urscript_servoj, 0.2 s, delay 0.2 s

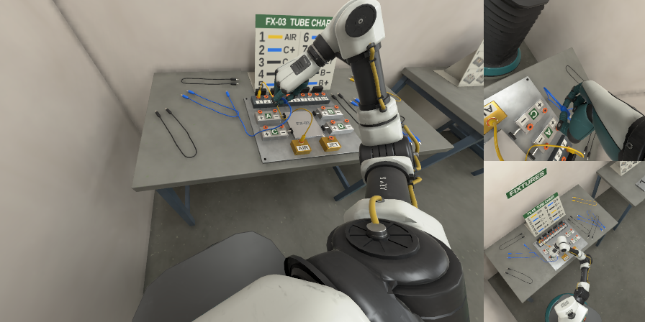R joints 47 62 111 102 -107 -56, 459 -368 174, 24 -11 -96, 3 99 -11, 2, tips 17 35 106, 19 57 108, 6 45 62, -10 43 56, -22 42 51. Torso joints 208. Base. Head -27 48. Camera 142 -41 487, 46 -30 -84, -45 -89 7
servoj([0.8265, 1.0878, 1.9422, 1.7798, -1.8653, -0.9695])
rq_move(250)
set_thumb([0.017, 0.035, 0.106])
set_index([0.019, 0.057, 0.108])
set_middle([0.006, 0.045, 0.062])
set_ring([-0.010, 0.043, 0.056])
set_little([-0.022, 0.042, 0.051])
set_torso([0.208])
set_base([0.000, 0.000, 0.0000])
set_head([-0.4686, 0.8382])

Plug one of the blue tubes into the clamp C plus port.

servoj([0.8302, 1.0875, 1.9354, 1.7926, -1.8730, -0.9601])
rq_move(255)
set_thumb([0.019, 0.042, 0.103])
set_index([0.020, 0.049, 0.104])
set_ring([-0.011, 0.043, 0.055])
set_little([-0.021, 0.042, 0.052])
set_base([0.000, 0.000, -0.0003])
